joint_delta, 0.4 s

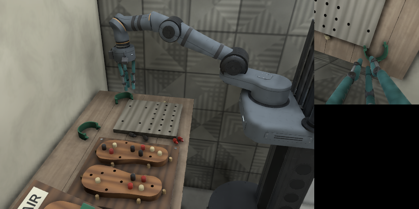R joints 27 -18 60 38 -31 105 -13, 668 -138 53, -9 6 -99, 49 87 0, 28. Torso joints 693. Camera 340 926 648, 15 -83 -54, -98 -17 0

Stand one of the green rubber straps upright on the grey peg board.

R601358461640575309605500
